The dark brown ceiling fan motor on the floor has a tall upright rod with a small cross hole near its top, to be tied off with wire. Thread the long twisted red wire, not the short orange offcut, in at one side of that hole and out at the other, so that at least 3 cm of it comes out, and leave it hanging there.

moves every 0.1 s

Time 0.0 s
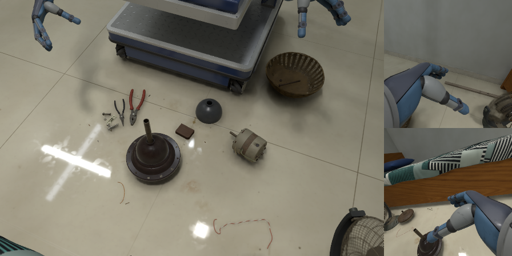C556 R418640422574546450442506419080t513490603i518589604m503590605r489590602e419543480 L569610391533555423406510467081t513510603i518411604m503411605r489410602e530525468

R500499500 L500499501
Lm500501500
Li498500500m500516499r500509501
Li496500500m500537488r500536496
Li496500500m501546468r502553473
Li497500500m502534463r502543457
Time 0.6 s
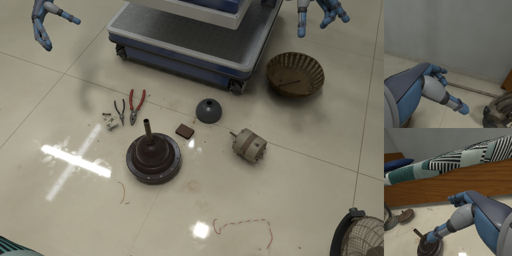C556 R418640422574546450442506419080t513490603i518589604m503590605r489590602e419543480 L569610391533555423406510467064t513510603i514411604m504455584r490458587e530525469

Lr502520463
hold
Lm500501494r500501494
Lt500499500i500501500r500499495
L500514493502502500500t500492501i500509500
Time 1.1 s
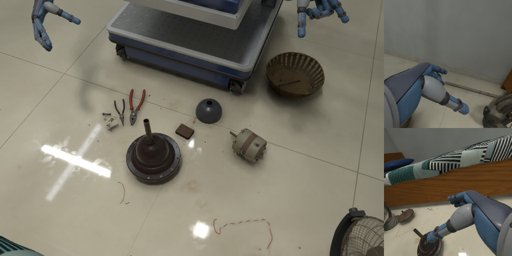C556 R418640422574546450442506419080t513490603i518589604m503590605r489590602e419543480 L569610391533555423406510467059t513509603i513413604m505463563r491467556e530525468

L499536483505506499500t500488496i500514493
L499551476507509499500t500486490i500515487
L498554475507509499500t500488487i500511488
L498554475507509499500t500489490i500510494
L498555475507509499500t501489495i501510498
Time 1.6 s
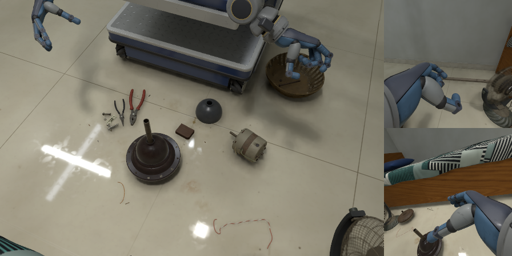C556 R417640422574546450442506419080t513490603i518589604m503590605r489590602e419543480 L568638378522565427402515484027t513489592i513435592m505463563r491466555e537537443

L499554475507509499500t501490498i502512500e515540454
L498554475507509498500t501488499i501508500e514542458
L498554474507510499500i501505500e511544462
L498554474507510499500i500503500e508545466
L498553475508509499500t500501500e507545470
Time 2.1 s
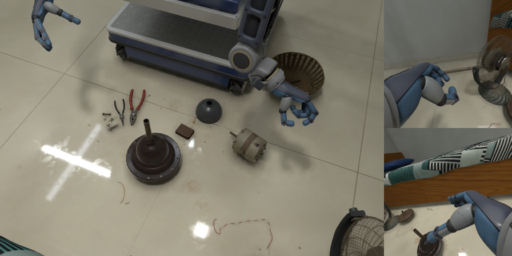C556 R418640422574546450442506419080t513490603i518589604m503590605r489590602e419543480 L566668364512574433402518503008t514475590i515445592m505464563r491466555e543560421

L498554475508509499500t500500499i501509497m500500498r500500499
L498554474507509499500t500501500i500501500m501500500r501500500
L498554474507509499500t501496498i501505498m500500499
L498553475507509498500t500498501i499497501m500500501r500500501
L498553475507509498500t500499501
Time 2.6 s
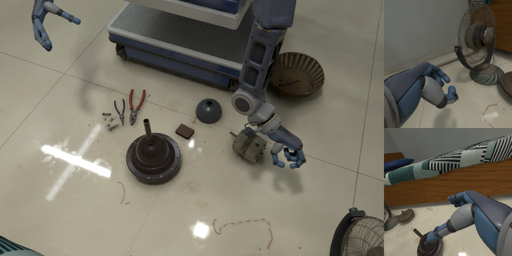C556 R418640422574546450442506419080t513490603i518589604m503590605r489590602e419543480 L565697351504582443404520521005t515474590i515449591m505464562r492466555e544585408

L498554474507509499500
L498554474508509500500e501551492
L498553474509509501500i500499500
L498553473510508502500
L498549474510506503500
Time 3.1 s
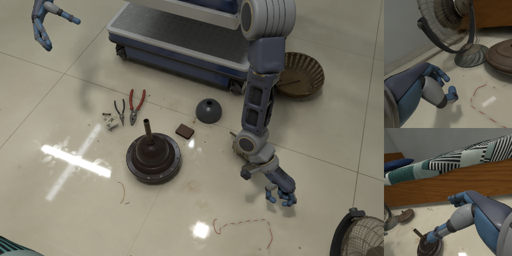C556 R417640422574546450442506419080t513490603i518589604m503590605r489590602e419543480 L563727337495591458409513539007t514475591i515446591m505464562r492466556e542613404

L499544476511504504500
L499535479510503504500
L498528483508503504500
L500517489505502503500
L500507495
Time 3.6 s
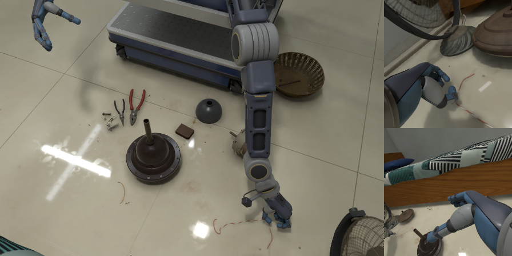C556 R418640422574546450442506419080t513490603i518589604m503590605r489590602e419543480 L563743329487595472410501544007t514475591i515446591m505464562r492466556e540636407

hold
hold
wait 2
L500498500
L501497500
hold
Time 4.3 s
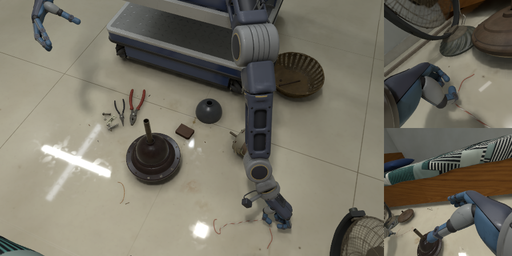C556 R418640422574546450442506419080t513490603i518589604m503590605r489590602e419543480 L563743329487595472410501544007t514475591i515446591m505464562r492466556e540637407

hold
hold
L499506502
L499513504
L500516504
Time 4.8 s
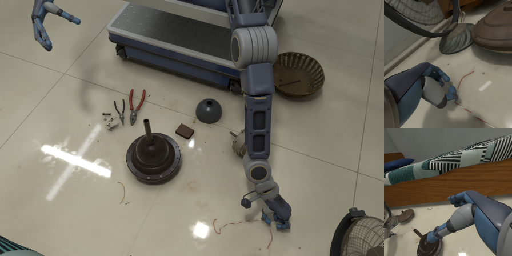C556 R418640422574546450442506419080t513490603i518589604m503590605r489590602e419543480 L562746330487595472410501544007t514475591i515446591m505464562r492466556e540640408

L500515504
L500513503
L500510501
L500507501
L500505500
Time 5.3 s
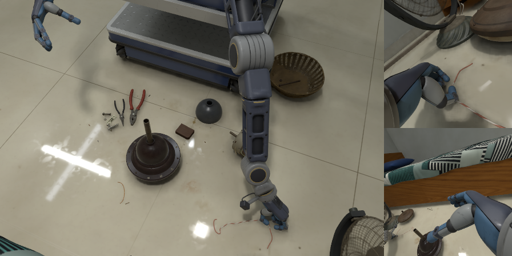C556 R418640422574546450442506419080t513490603i518589604m503590605r489590602e419543480 L563752331487595472410501544007t515474590i515446591m505464562r492466556e540648411

L500502500
L500502501
hold
hold
Lt500496501i500505501
hold
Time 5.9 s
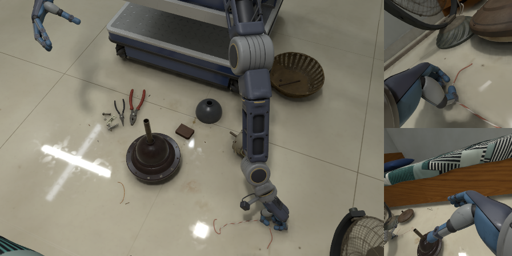C556 R418640422574546450442506419080t513490603i518589604m503590605r489590602e419543480 L563752330487595472410501544005t515473590i515449592m505464562r492466556e540649412

hold
Li501505500
Lt500498500i501505500
Lt500498500i501505500
Lt499497500i500505499
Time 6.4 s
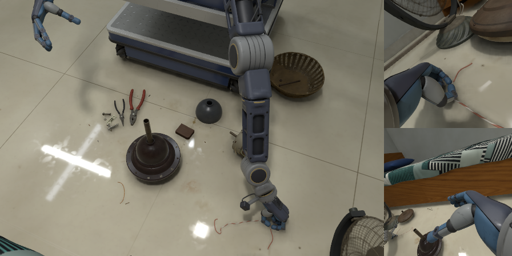C556 R418640422574546450442506419080t513490603i518589604m503590605r489590602e419543480 L563753330487595472410501544000t515470590i516456592m505464562r492466556e540650412

Lt499497500i500504499
Lt499496501i500504499
Li500504499
Lt500496501
hold
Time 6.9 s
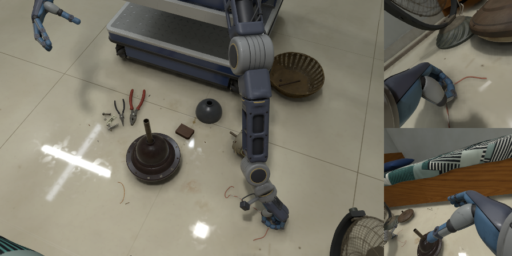C556 R418640422574546450442506419080t513490603i518589604m503590605r489590602e419543480 L563752330487595472410501544000t515468590i516458592m505464562r492466556e540649412

Lt500498499i501503498
Lt501492495i502509493m500500498r500500498
Lt502486492i504514489m500500497
Lt502484491i503515488r500500497
Lm500500497
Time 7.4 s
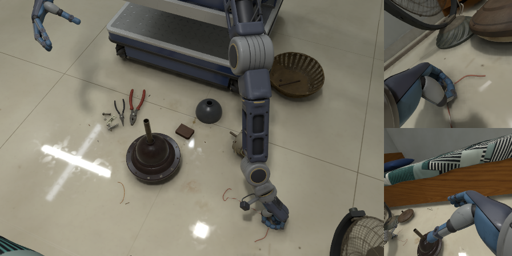C556 R418640422574546450442506419080t513490603i518589604m503590605r489590602e419543480 L563753330487595472410501544000t515468590i516459592m505464560r492466553e540650412

L500501501r500500498
L499500503m500500497r500500498
L497500512r500500498
L494500521m500500497r500500498
L494501526r500500498
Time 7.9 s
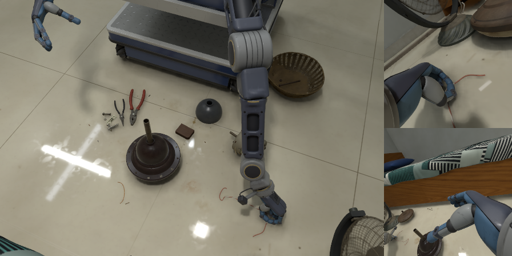C556 R418640422574546450442506419080t513490603i518589604m503590605r489590602e419543480 L561752336488595472410501544000t515468590i516459592m505463555r492466550e538644409

L494501527m500500498r500499498
L495501525m500499498r500499498
L495501521
L497501513r500499499
Lr500499499
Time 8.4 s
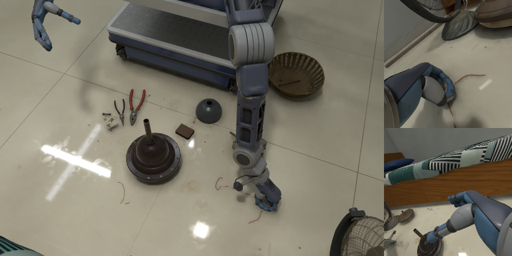C556 R418640422574546450442506419080t513490603i518589604m503590605r489590602e419543480 L559752345488595471410502544000t515468590i516459592m505463553r492465548e537636407

Lr500499499
hold
L500499500500500500500
hold
Lt502484490i504515487
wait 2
L500500501t502488492i503511490m500500501r500500501
L500500502t500497497i500500496m500502503r500501504
Lt500505500i499490499m500502506r500502507
L500500501t500507501i499488500m500500507r500500506
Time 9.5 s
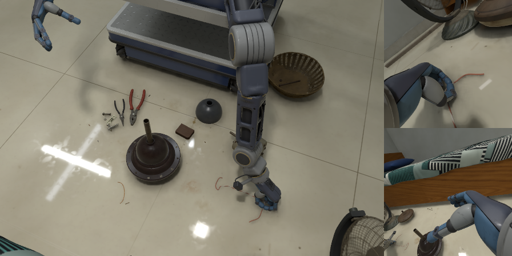C556 R418640422574546450442506419080t513490603i518589604m503590605r489590602e419543480 L559753345488595472410502544000t515468589i516456590m505464556r492465551e537636407

Lt500508502i499489502r500501505
Lt499507501i499495501m500499503
Lm500500502
Lt499504501
Lt500504501
Lt500498500i501503499m500500499r500500499
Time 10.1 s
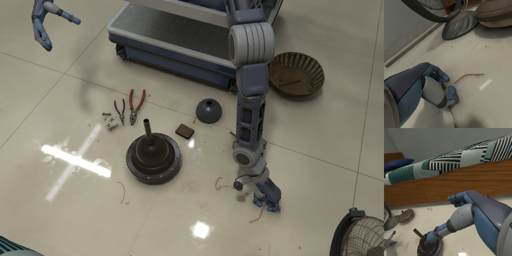C556 R418640422574546450442506419080t513490603i518589604m503590605r489590602e419543480 L559752345488595471410502544008t515476590i515446591m505464562r492466556e537636407

L499498500t500493498i501507497m500500497r500500497
L500497500t501489496i502510495
L501494499504500498500t500501501i500497501m500500501r500500501
L501491499509499495500i499494503
L499489498512500494500
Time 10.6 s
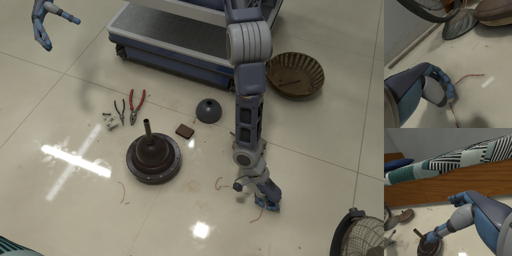C556 R417640422574546450442506419080t513490603i518589604m503590605r489590602e419543480 L559751345491597477410502544003t515472589i516449590m506464561r492466555e534634406

L499490499513500494500
L500490499513500494500
L500491500513500494500
L500493501509500496500
hold
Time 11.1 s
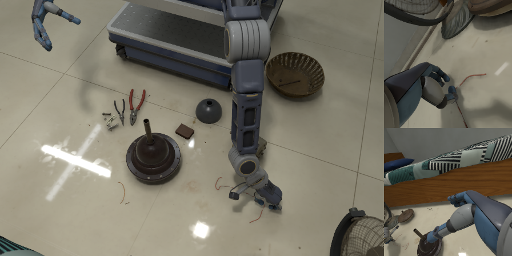C556 R417640422574546450442506419080t513490603i518589604m503590605r489590602e419543480 L560747346501600499410501544007t515474590i515447591m506464562r492466555e534633405

hold
hold
L501505500500502500500
L502511500500504500500
L502513500
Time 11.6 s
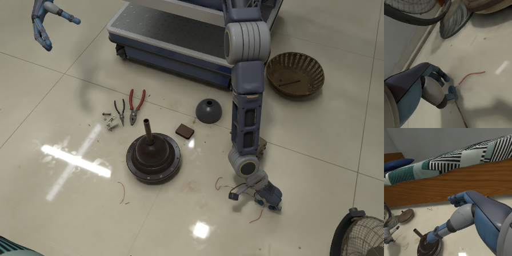C556 R418640422574546450442506419080t513490603i518589604m503590605r489590602e419543480 L560749346501600499412501547007t515474590i515447591m506464562r492466555e534635406

L501510500500502499500
L500508500
L500505500
L500503500
hold
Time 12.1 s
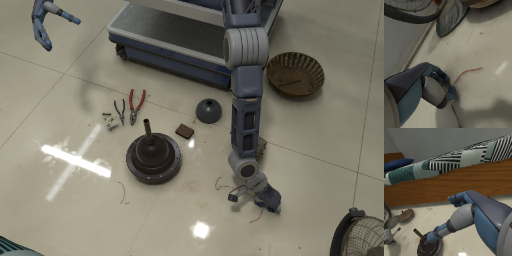C556 R418640422574546450442506419080t513490603i518589604m503590605r489590602e419543480 L560753345502600499412502548006t515474590i515447591m506464562r492466555e534640407

hold
Lt500495501i500504501
hold
Li500504501
Li500504500
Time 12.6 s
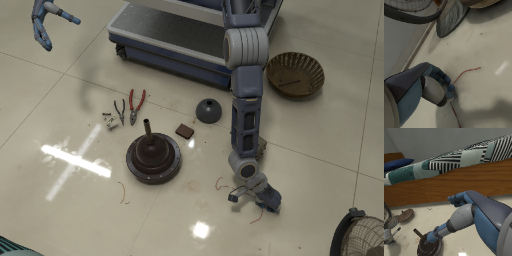C556 R418640422574546450442506419080t513490603i518589604m503590605r489590602e419543480 L560752345502600499412502548000t515470590i515451591m506464562r492466555e534640407

Lt500498500i501505500
Lt500498500
Lt500497500i500504500
Lt500497500i500504500
Lt500497500
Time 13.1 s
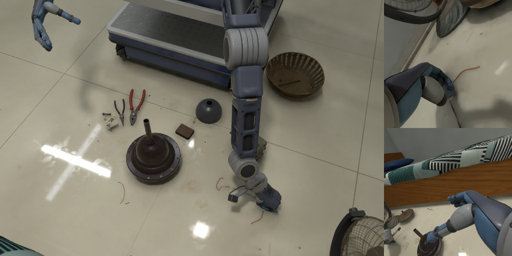C556 R418640422574546450442506419080t513490603i518589604m503590605r489590602e419543480 L560753345502600499412502548000t514467590i516457591m506464562r492466555e534640407

Lt500496501i500504500
Lt500496500i501504499
Lt500500499i500501500
Lt501494496i501506496m500500499r500500499
Lt502488492i502511492m500500498r500500497
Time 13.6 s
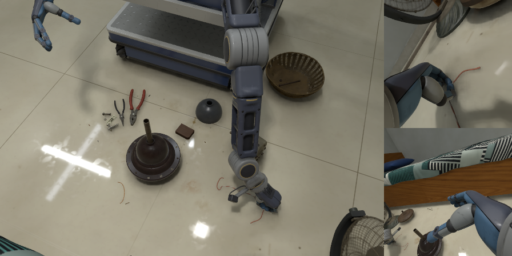C556 R418640422574546450442506419080t513490603i518589604m503590605r489590602e419543480 L560752345502600499412502548000t515467590i516457591m506464561r492466555e534640407

Lt503483490i504515489m500500497
Lm500500497
Li503514490m500500497r500500498
Lm500500497r500500498
Lr500500498
L500501502m500500497r500500498
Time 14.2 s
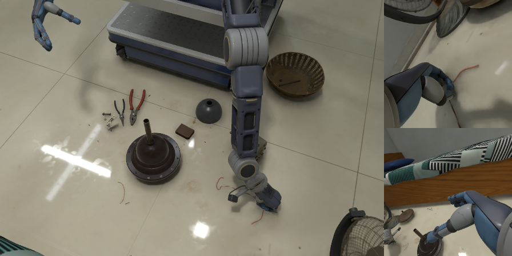C556 R418640422574546450442506419080t513490603i518589604m503590605r489590602e419543480 L560752345502600499412502548000t515467590i516458591m506463556r492466551e534640407

L500497502r500500498
L499492502m500500498r500499498
L494480504496500500500i503515489m500499498
L490469509493500499500r500499499
L489463512492500498500r500499499
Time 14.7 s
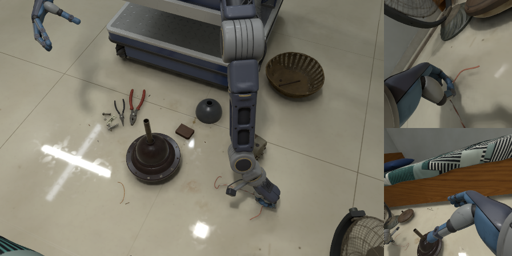C556 R417640422574546450442506419080t513490603i518589604m503590605r489590602e419543480 L558745347502600494413505548000t515466591i516458592m506463553r492465548e529629404

L489462513492500498500
L489463513492500498500r500499499
L489466512492499499500
L493478507495499499500
L497491502498500500500
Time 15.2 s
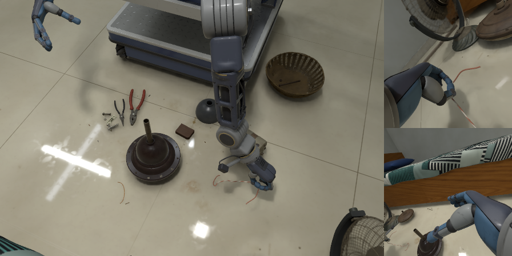C556 R418640422574546450442506419080t513490603i518589604m503590605r489590602e419543480 L553728353505598481413514547000t515466591i516458592m506462553r492464547e519610403

L500499501
hold
hold
L500498501498500500500
L500495502496501499500
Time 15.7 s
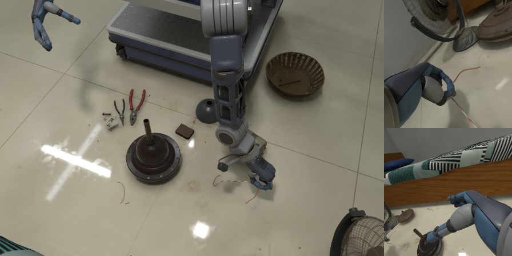C556 R417640422574546450442506419080t513490603i518589604m503590605r489590602e419543480 L553728353505598480413514547000t515466591i516458592m506462553r492464547e519610403

L498491504493502499500
L496487506490503498500
L493481509486504498500
L491474511483505497500
L488466513481506497500
